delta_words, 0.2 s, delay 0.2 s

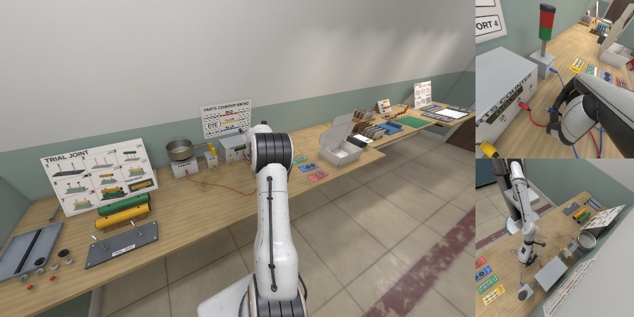R 103 654 849, -28 94 21, 83 12 54, 0, tips 25 52 154, 26 78 157, 9 64 89, -14 61 79, -31 60 72. Base. Camera 707, 0 61 80, 100 0 0

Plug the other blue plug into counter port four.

R right 8 down 16 away 41 tipnear 1 cw 8 tipleft 4 open 1t501512495i502489494m500500500r500500500l501500500 B500500500
